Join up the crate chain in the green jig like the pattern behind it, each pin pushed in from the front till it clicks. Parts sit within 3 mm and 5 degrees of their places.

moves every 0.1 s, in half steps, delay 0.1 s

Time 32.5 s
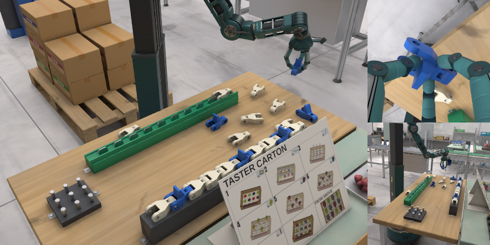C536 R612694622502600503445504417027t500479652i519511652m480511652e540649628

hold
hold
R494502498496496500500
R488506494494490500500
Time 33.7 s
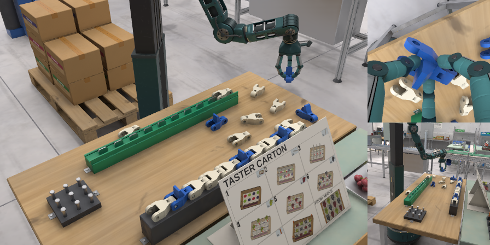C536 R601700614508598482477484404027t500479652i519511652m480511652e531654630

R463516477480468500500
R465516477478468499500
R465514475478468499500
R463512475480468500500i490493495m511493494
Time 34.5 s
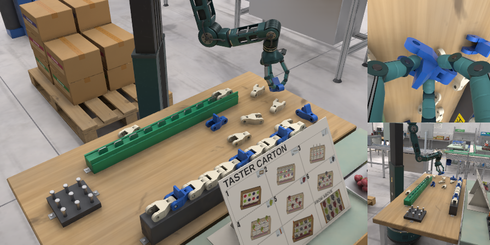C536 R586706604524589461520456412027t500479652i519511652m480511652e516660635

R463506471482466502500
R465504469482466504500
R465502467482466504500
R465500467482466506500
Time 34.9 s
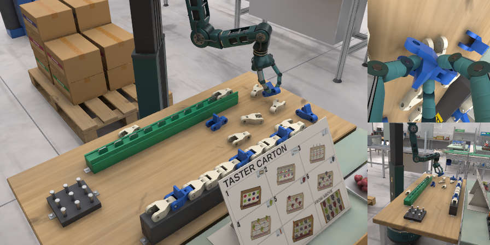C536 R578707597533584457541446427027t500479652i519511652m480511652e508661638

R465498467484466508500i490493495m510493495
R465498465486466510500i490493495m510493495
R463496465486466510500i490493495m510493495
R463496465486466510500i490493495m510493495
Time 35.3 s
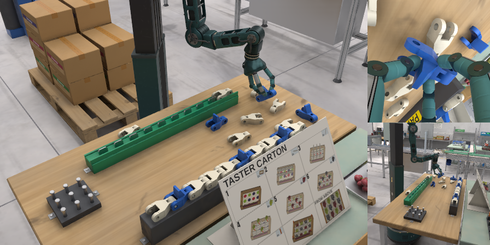C536 R571707590541580457559441446027t500479652i519511652m480511652e503662639

R463492467488466512500i490492495m510493495
R461490469490466514500i490492495m510493495
R457490473490466516500t500509496i489492495m511492495
R455488475490466516500i489492495m511492495
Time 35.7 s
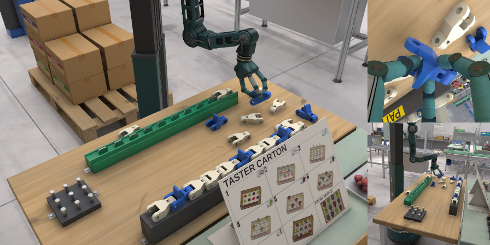C536 R563705583545580460575442468027t500479652i519511652m480511652e500662641

R453486477492466518500t500511495i487491493m512491494
R450484479494468518500t500512495i485490493m514490493
R450482483494468520500i485489492m515490493
R452480485494468520500i485490492m515490492
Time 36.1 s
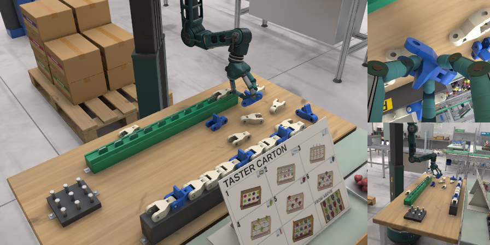C536 R553703578544583467586451491027t500479652i519511652m480511652e498662642

R452478489495468522500i485490492m515490493
R450478491495468522500i485490492m515490492
R450478495497468522500i485490492m515490492
R450478499499468524500i485490492m515490492
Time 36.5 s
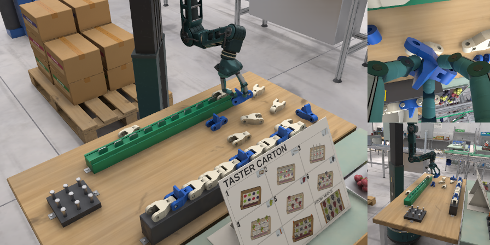C536 R543698576538588473592464513027t500479652i519511652m481511652e498662642

R450478501501470524500i485489492m515490492
R452482505501472524500i485489492m515490492
R454486509503472526500i485489492m515490492
R454490515505472528500i485489492m515490492
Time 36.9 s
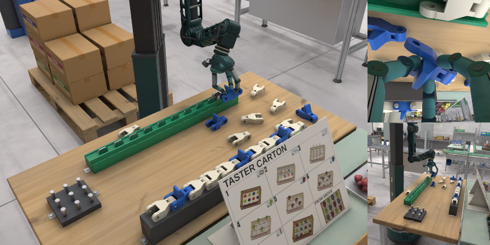C536 R532694576528594481592479534027t500479652i519511652m481511652e497662643

R454496519507474528500i485489492m515490492
R455504523509476528500i485489492m515490492
R459510525511478528500i485489492m515490493
R463514525511480526500i485489492m515490493
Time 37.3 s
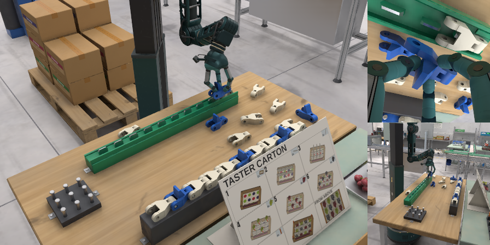C536 R522693580512599490586495550027t500479652i519511652m481511652e496662645

R474514519508486520500t500510496i487491494m512492494
R482510512506490512500t500508497i490492495m510493495
R492504506i490492495m510493495
Ri490492495m510493495
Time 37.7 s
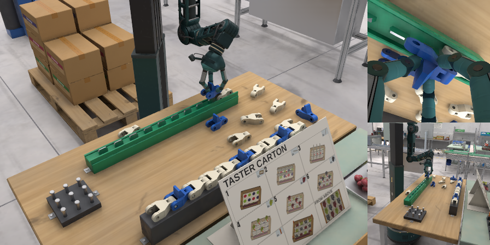C536 R515696584498600497580504560027t500479652i519511652m481511652e494662647

Ri490492495m510493495
R500500500i490492495m510493495
Ri490492495m510493495
R500504500i490492495m510493495
R500508500502500500500i490492495m510493495
R500514502i490492495m510493495
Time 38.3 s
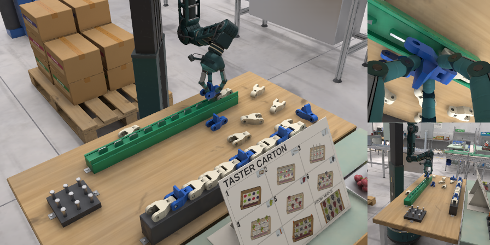C536 R515697585497600497580504560027t500479652i519511652m480511652e494662647

R502518500502500500500i490492495m510493495
R502524500i490492495m510493495
R500528500i490492495m510493495
R498530502i490492495m510493495
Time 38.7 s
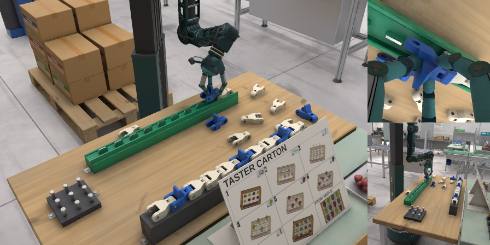C536 R515700585497600499580503560027t500479652i519511652m480511652e494662647

R500526500i490492495m510493495
R500518500i490492495m510493495
R500512500i490492495m510493495
Ri490492495m510493495
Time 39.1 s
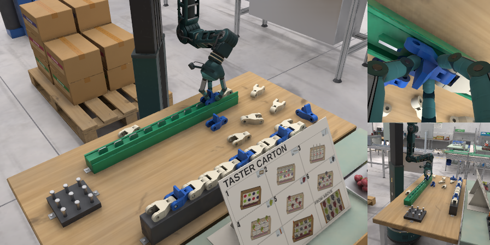C536 R515706585497600499580503560027t500479652i519511652m480511652e493662648

Ri490492495m510493495
Rt500510496i488491494m512492494
Rt500509497i490492495m510493495
Rt500506497i492494496m508494496
Rt500502499i497498499m503498499
Rt500499500i501500500m499500500
Rt500499500i501501500
Rt500498500i502501500m498501500
Rt500498500i502501500m498501500
Rt500494500i505503500m494503500
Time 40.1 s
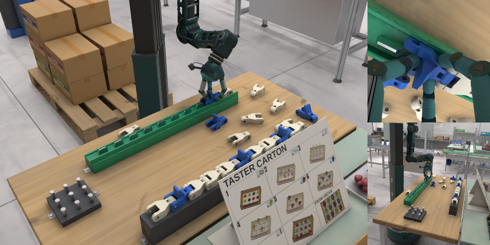C536 R515706585497600499580503560031t500477652i521512653m479512652e493662649

Rt500493500i506503500m491505501
Rm490506501
Rm490506502
R502500498m490506502
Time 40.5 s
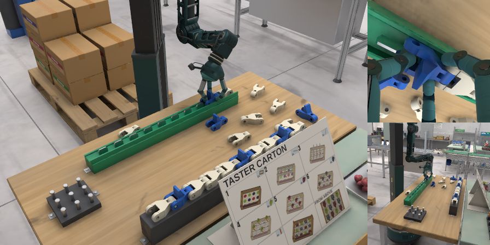C536 R515706585497600499580503560040t500471652i525515653m477513651e493662649

R502492498m490506502
R504480496m490506502
R504456494m497502501
R506436488498498498500m504498500
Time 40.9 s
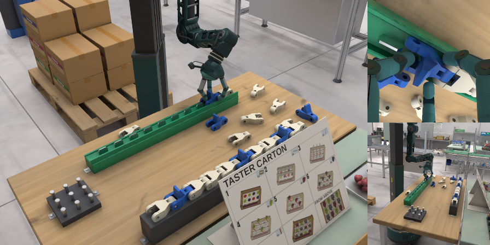C536 R515705585497600499580503560049t500469652i527516653m469518652e493662648

R517434468496496498500m506496500
R527448445496496498500
R540478421498500498500
R544506409500506500500
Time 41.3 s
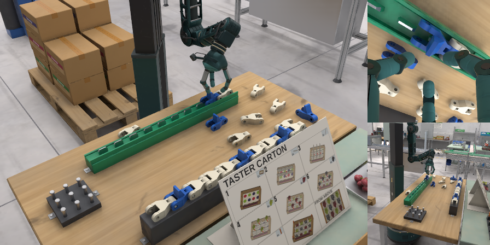C536 R518692579499600496579503562047t500469652i527516653m471517653e499662641

R538518417500508502500
R530518435500508502500
R523518449498506500500
R523518449498506500500
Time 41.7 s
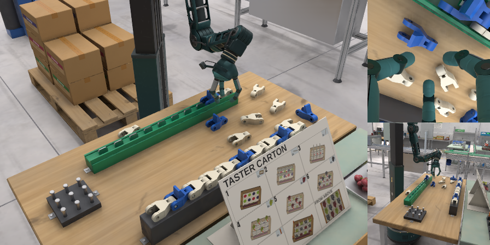C536 R526694562498600497581503558046t500469652i527516653m472516653e508660626

R530524433500508500500
R538530413500510502500
R542534405500512502500
R540532411500512502500
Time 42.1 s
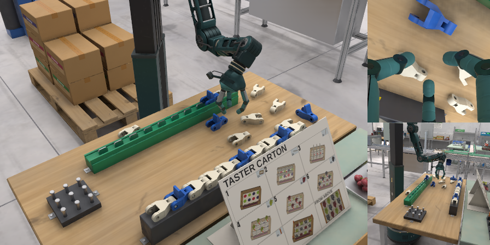C536 R532699548497600497585504553046t500469652i527516653m472516653e515655614

R530524433500508500500
R519514458500504500500
R508506482
hold
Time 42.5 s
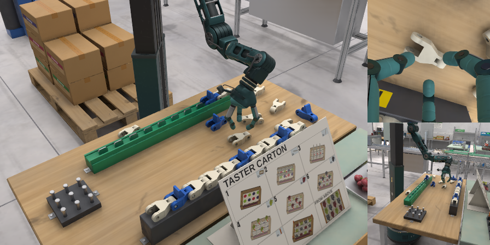C536 R539705533496600499588504548046t500469652i527516653m472516653e523646599

hold
hold
R500510500
R500522500
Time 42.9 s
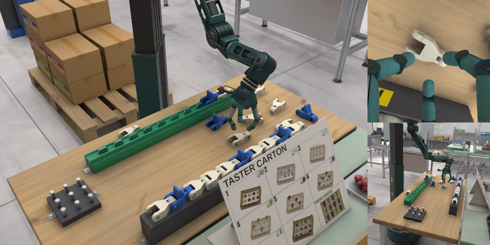C536 R539705532496600498588504548046t500469652i527516653m472516653e524645599

R500538500500502498500
R500548500
R500546500
R500536500
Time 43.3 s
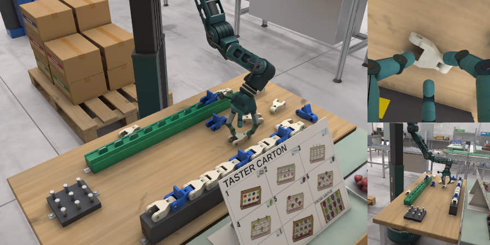C536 R539712532497600498588504547046t500469652i527516653m472516653e524644598

R500522500
R500510500
R500502500
hold
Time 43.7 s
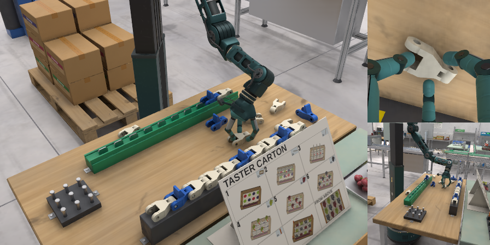C536 R539717532497600498588504547046t500469652i527516653m472516653e524643597

Rt500502500i497498500m503498500
Rt500505500i495497500m505497500
hold
Rt500505500i495497500m505497500
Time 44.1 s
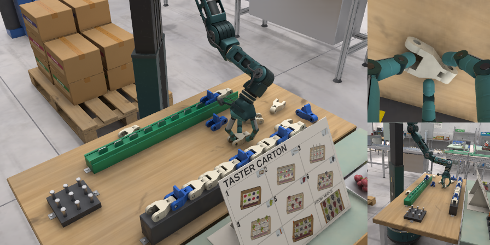C536 R539717532497600498588504547042t500471652i525515653m474515653e524643597

Rt500505500i495497500m505497500
Rt500505500i495497500m505497500
Rt500505500i495497499m505497499
Rt500502499i496498498m504498498
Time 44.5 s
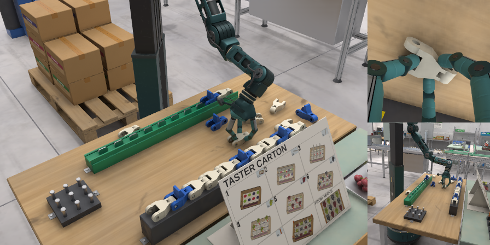C536 R539717532497600498588504547031t500476652i521512653m479512653e524643597

Rt500506497i490494495m510494495
Rt500511494i484491491m516491491
Rt500513494i483490491m517490491
hold
hold
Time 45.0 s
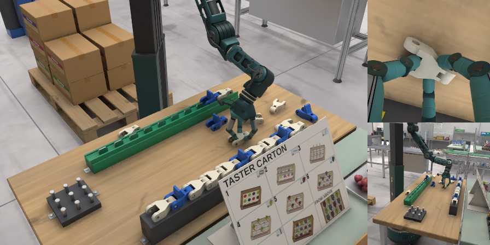C536 R539717532497600498588504547027t500478652i519511652m481511652e524643597

R500494500
R500484500
R498464504
R490448510500498500500
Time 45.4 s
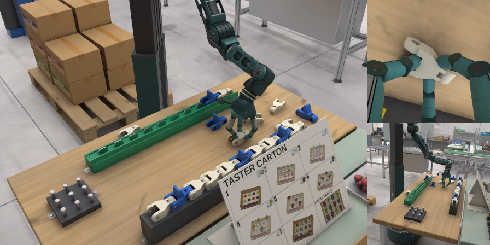C536 R539715532497600498588504547027t500479652i519511652m481511652e524644597

R473442527500496500500
R453446547500496502500
R436454565500494502500
R424460572502492502500
